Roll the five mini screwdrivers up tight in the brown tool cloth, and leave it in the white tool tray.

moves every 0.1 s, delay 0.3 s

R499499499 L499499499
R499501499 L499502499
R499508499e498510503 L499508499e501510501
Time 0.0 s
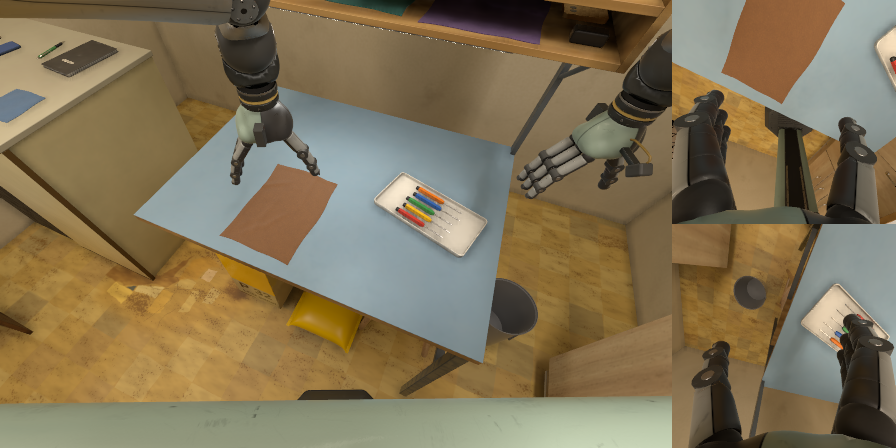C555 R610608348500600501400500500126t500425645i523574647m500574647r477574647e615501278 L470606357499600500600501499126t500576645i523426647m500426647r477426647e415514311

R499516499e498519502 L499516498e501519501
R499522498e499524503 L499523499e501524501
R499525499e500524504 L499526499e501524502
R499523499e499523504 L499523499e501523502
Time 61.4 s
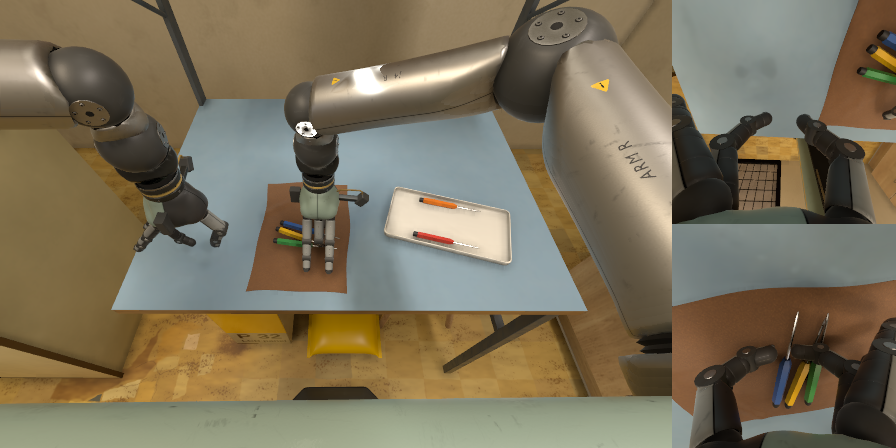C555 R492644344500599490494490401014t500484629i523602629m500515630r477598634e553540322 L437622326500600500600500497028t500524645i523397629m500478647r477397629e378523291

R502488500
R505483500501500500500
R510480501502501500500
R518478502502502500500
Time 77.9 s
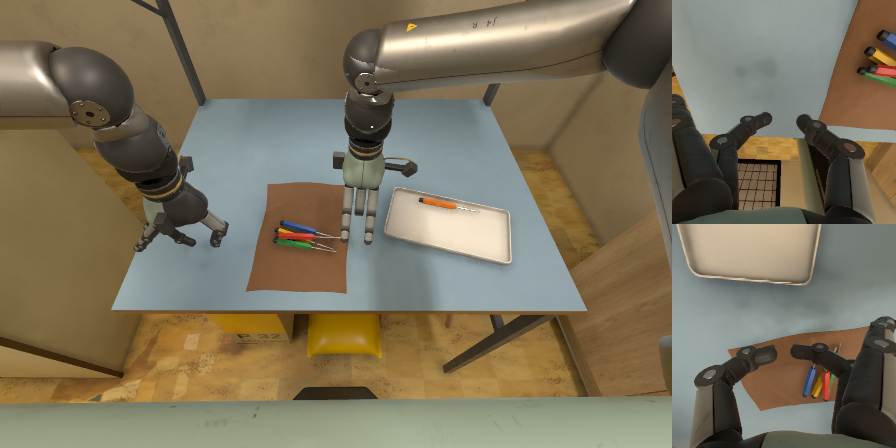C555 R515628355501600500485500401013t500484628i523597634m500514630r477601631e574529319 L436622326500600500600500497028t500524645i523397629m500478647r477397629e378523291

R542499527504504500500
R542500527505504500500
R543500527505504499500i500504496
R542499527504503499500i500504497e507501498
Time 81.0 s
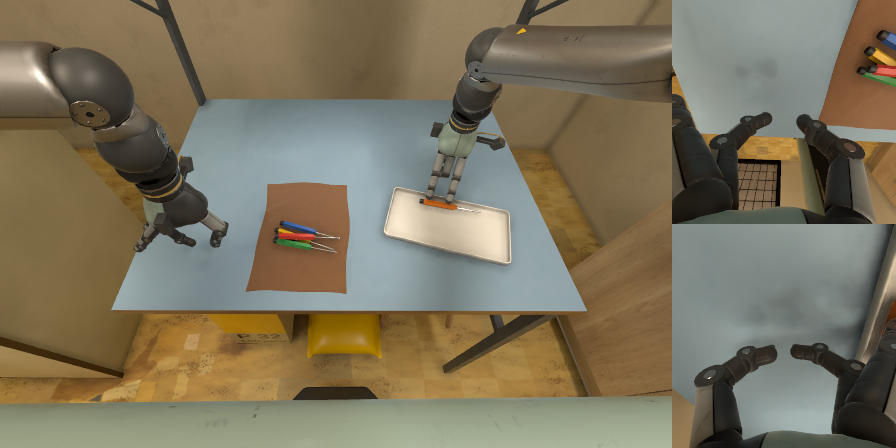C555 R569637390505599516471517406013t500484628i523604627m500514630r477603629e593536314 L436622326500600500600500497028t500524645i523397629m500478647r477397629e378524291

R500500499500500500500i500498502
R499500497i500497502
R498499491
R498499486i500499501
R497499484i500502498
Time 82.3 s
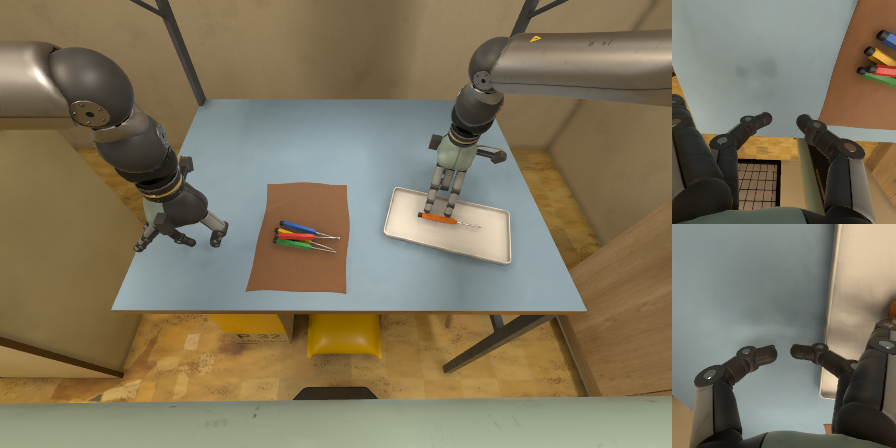C555 R566637379505598517471517406013t500484628i523599632m500514630r477603629e600534311 L436622326500600500600500497028t500524645i523397629m500478647r477397629e378524291

R506500467493500502500
R508503461492500502500
R507504462492500502500e515499490
R506505464493499502500e513500491
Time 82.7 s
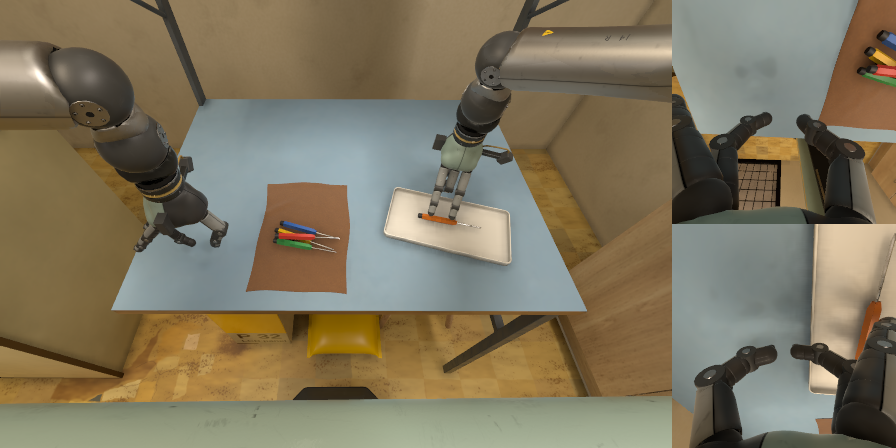C555 R567634373504599513470513405013t500484628i523599632m500514630r477603629e602533309 L436622326500600500600500497028t500524645i523397629m500478647r477397629e378523291

R506507465493498502500e513503491
R507508465493498502500e512503491
R506506471494499502500e511504492
R503503483496500501500
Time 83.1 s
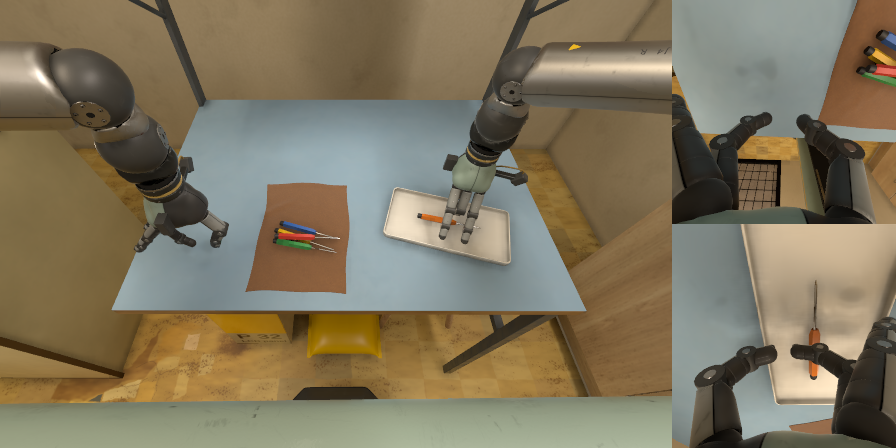C555 R569636359501600503471504404013t500484628i523599632m500514630r477603629e610533304 L436623326500600500600500497028t500524645i523397629m500478647r477397629e378524291

hold
hold
hold
hold
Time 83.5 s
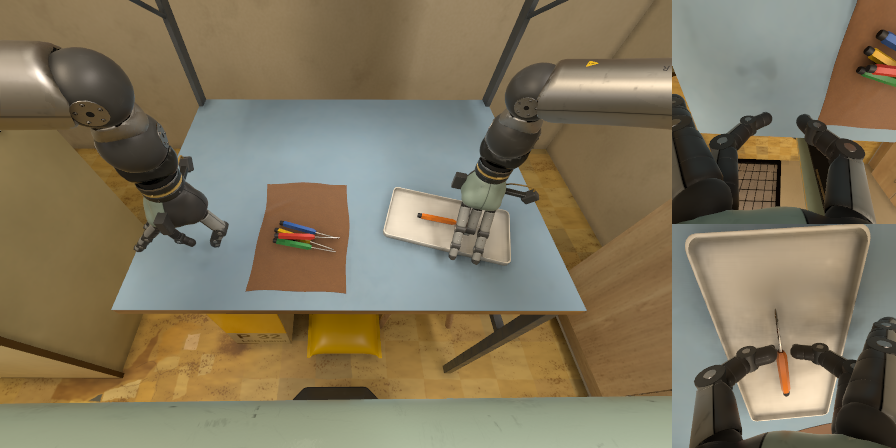C555 R571639347499600495472495404013t500484628i523599632m500514630r477603629e614534300 L436622326500600500600500497028t500524645i523397629m500478647r477397629e378524291

R500500501500499500500
R500501502
R500503501
R500504500
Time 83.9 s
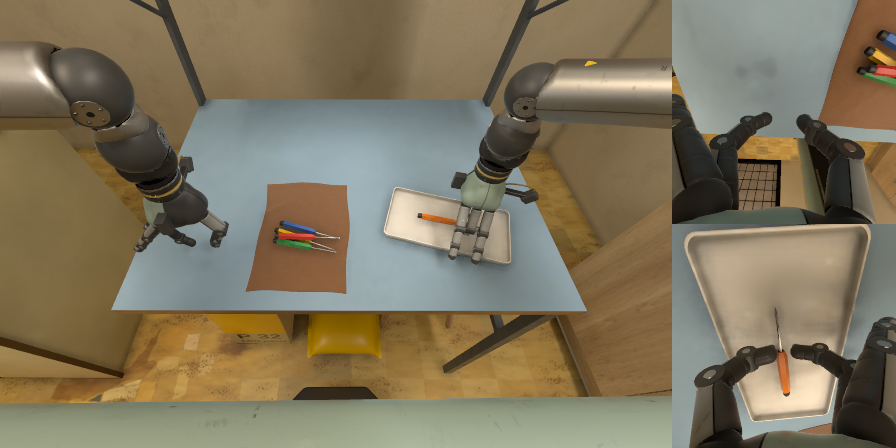C555 R571639348499600495472495404013t500484628i523599632m500514630r477603629e614534300 L436622326500600500600500497028t500524645i523397629m500478647r477397629e378524291

R500504499
R500504499
R500504499
R500504499
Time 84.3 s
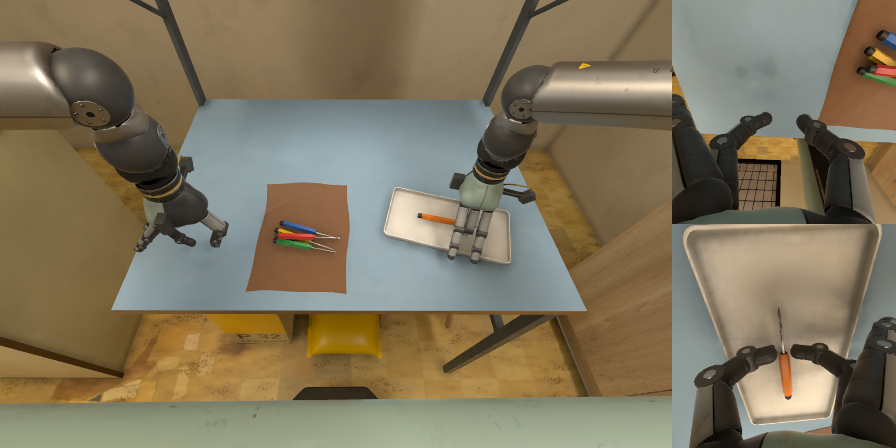C555 R571640348499600494473494404013t500484628i523599632m500514630r477603629e614535301 L436622326500600500600500497028t500524645i523397629m500478647r477397629e378524291

R500504499
R500504499
R500504499
R500499499t500499501
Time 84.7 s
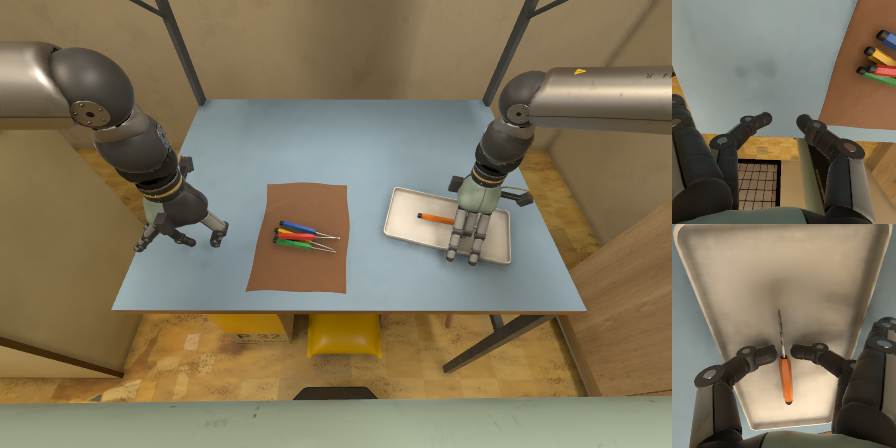C555 R571643348499600495473495404013t500484628i523599632m500514630r477603629e613536301 L436622326500600500600500497028t500524645i523397629m500478647r477397629e378524291

R500498498
hold
hold
hold
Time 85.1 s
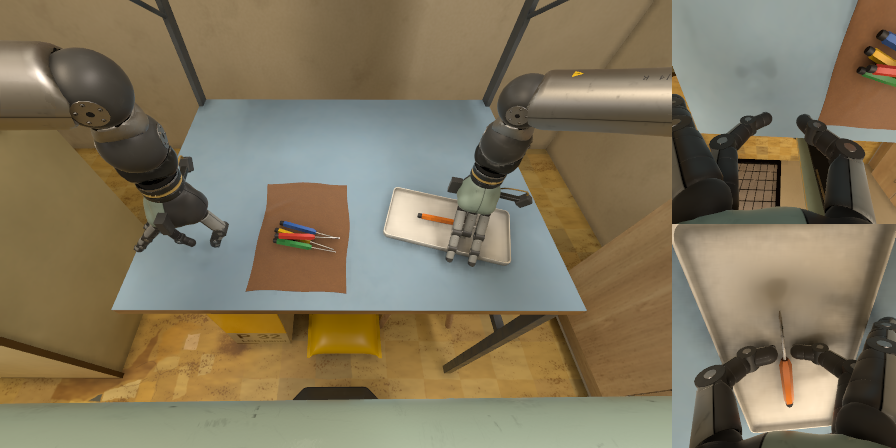C555 R571643349499600495473495404013t500484628i523599632m500514630r477603629e613536302 L436622326500600500600500497028t500524645i523397629m500478647r477397629e378524291

hold
Rt500501500i500504497m500499500
Rt500505500m500496500
hold
Rm500495500
Rt500504500m500495500
Rm500495500
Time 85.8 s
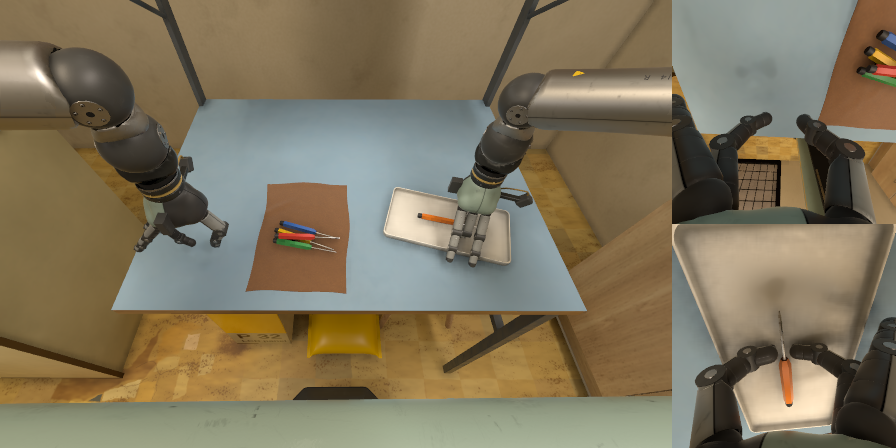C555 R571643348499600495473495404010t500485629i523602630m500513630r477603629e613536301 L436622326500600500600500497028t500524645i523397629m500478647r477397629e378524291

Rt500503500m500495500
R500500499t500504500m500496500
Rt500500499i500499501m500498499r500499501
Rt500501498i500496503m500496496r500495505
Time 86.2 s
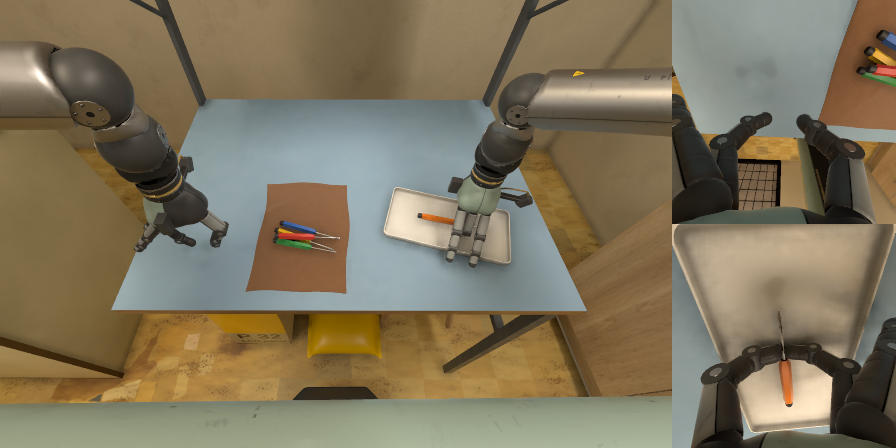C555 R571643348499600495473495404001t500489629i523603629m500508631r477603629e613536301 L436622326500600500600500497028t500524645i523397629m500478647r477397629e378524291

Ri500494505r500494505
R500500499t500503499i500494505m500495497r500494505
R500500499i500494505m500496499r500494505
Ri500494505r500494505
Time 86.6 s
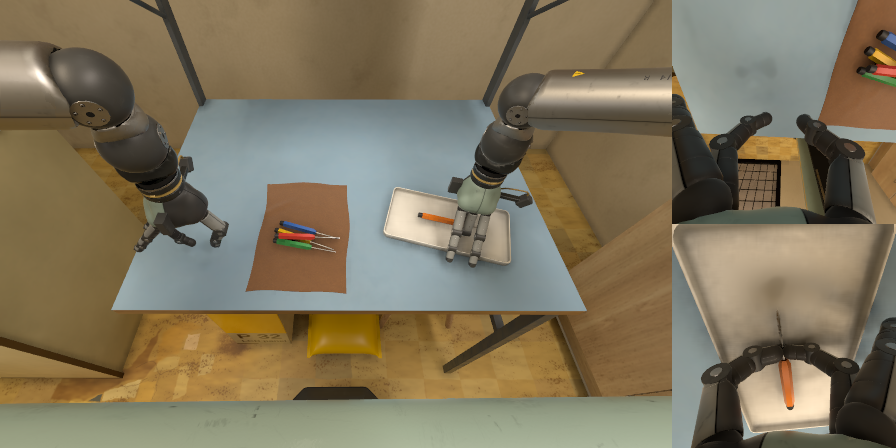C555 R571643348499600495473495404000t500490628i523600631m500506630r477601631e613536302 L436622326500600500600500497028t500524645i523397629m500478647r477397629e378524291

R500501499i500493505r500493505
Rr500496503
Ri500498501
R500500499i500497502r500498501
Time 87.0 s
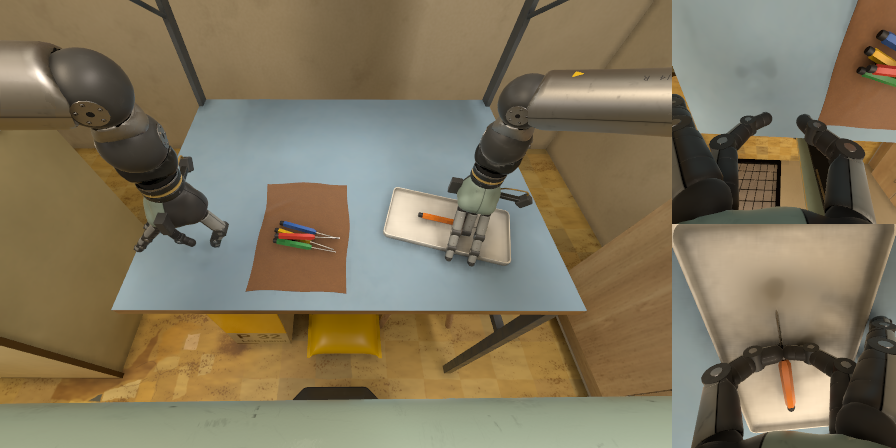C555 R571644349499600495473495404000t500490628i523594636m500505630r477594636e613536302 L436622326500600500600500497028t500524645i523397629m500478647r477397629e378524291

Ri500496503r500499500
hold
Ri500497502r500497502
R500499499i500499500r500494504
R500497499
R499494499i500498501r500497502
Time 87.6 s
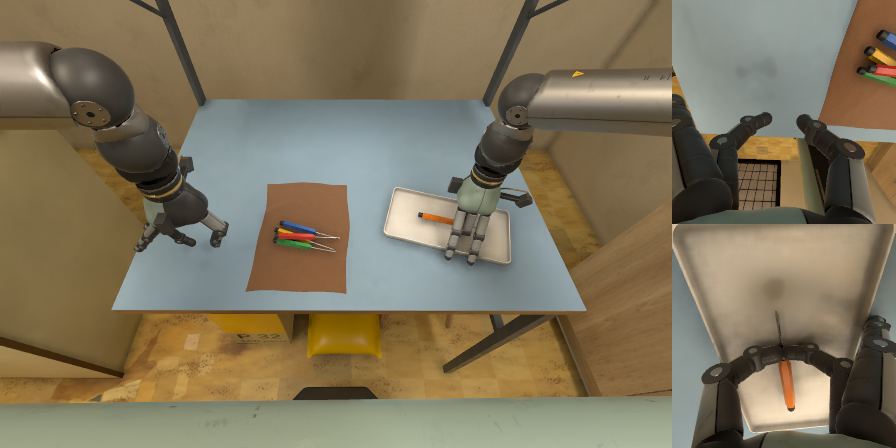C555 R571643348499600495473495404000t500490628i523591638m500505630r477591638e613536302 L436622326500600500600500497028t500524645i523397629m500478647r477397629e378524291

R498490499i500495503m500496498
R497487499
R492484499
R487482498
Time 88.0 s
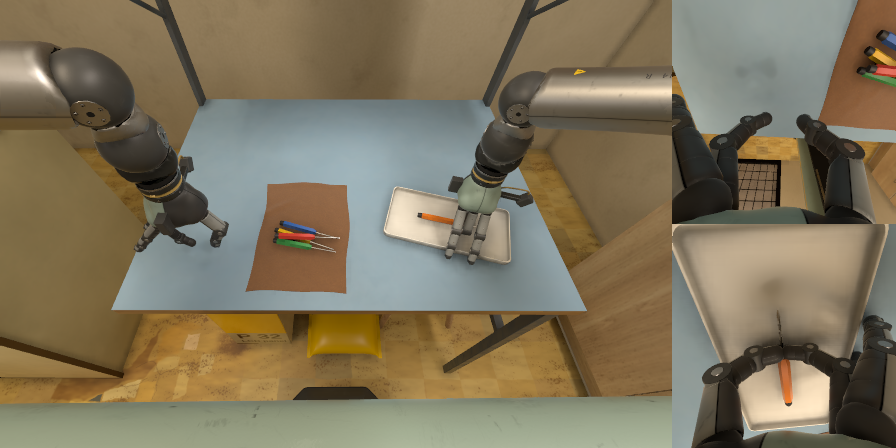C555 R571642348499600495473494404000t500491628i523590639m500505630r477586641e614536301 L436622326500600500600500497028t500524645i523397629m500478647r477397629e378524291

R477482497t500503499i500498501
R466484496500499501500
R458490495500498500500
R452495495499496500500e469496520
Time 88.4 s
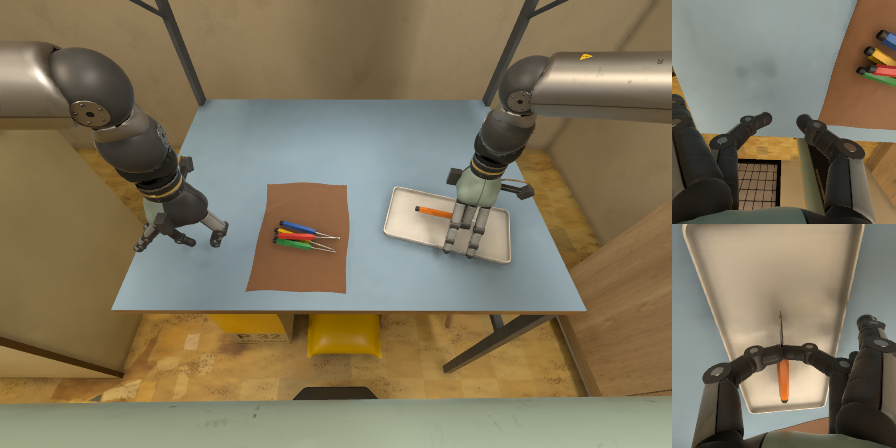C555 R567636348499600495473495404000t500491628i523585642m500504630r477586641e613533301 L436622326500600500600500497028t500524645i523397629m500478647r477397629e378524291

R449499495499495501500i500498501m500496498e464497521
R447500495499494501500
R449500494498494500500
R449500494498494501500
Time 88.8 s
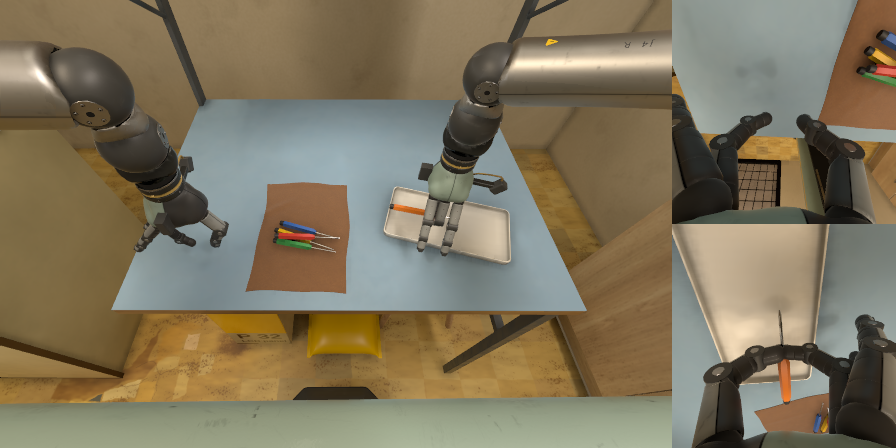C555 R550632347499600494476494403000t500492628i523584642m500504630r477586641e604531307 L436622326500600500600500497028t500524645i523397629m500478647r477397629e378524291

R449500494499494501500
R449501494499494501500
R449501495499495501500
R451502495499495501500e454501507
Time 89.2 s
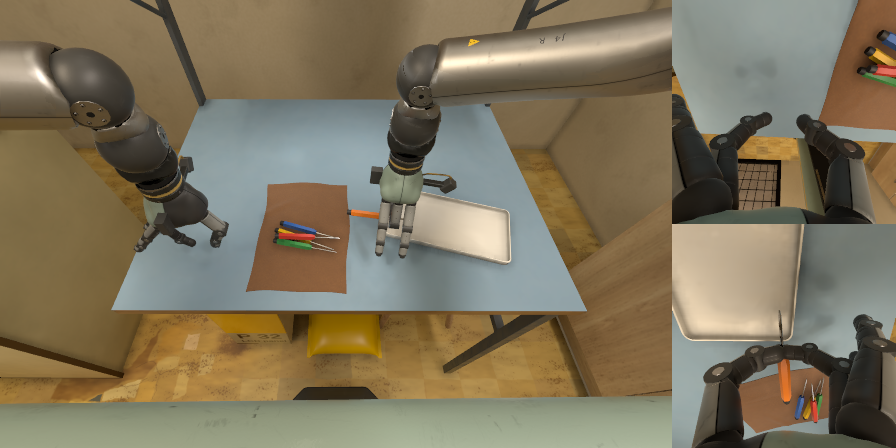C555 R527632345499600492485492401000t500492628i523582643m500504630r477586641e587531316 L436622326500600500600500497028t500524645i523397629m500478647r477397629e378524291

R458504495e459504505
R466505496
R476509496
R484510498
